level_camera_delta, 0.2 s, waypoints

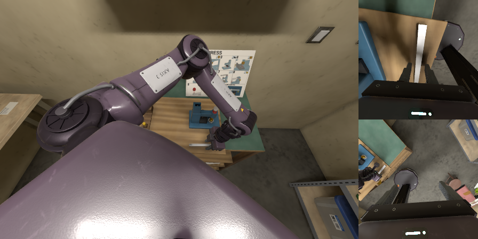R 459 263 17, 0 100 0, 77 0 -64, 110. L 157 648 218, -28 96 0, 0 0 -100, 34. Base. Head 40 59. Camera 686, 0 86 51, 100 0 0

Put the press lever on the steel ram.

R500500500500500500500 L501507500500500499466 B500500500
